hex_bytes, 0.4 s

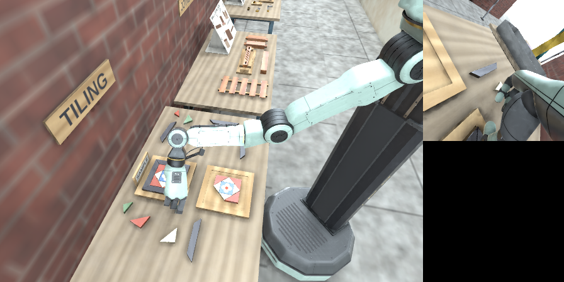R -136 853 464, -24 97 -3, 13 0 -99, 28, tips 22 24 129, 22 89 130, 8 52 89, -13 48 80. Base. Camera 894, 0 74 68, 100 0 0

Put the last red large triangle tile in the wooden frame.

800800800800800800C028008008008008008008008008008008008009A38007FE
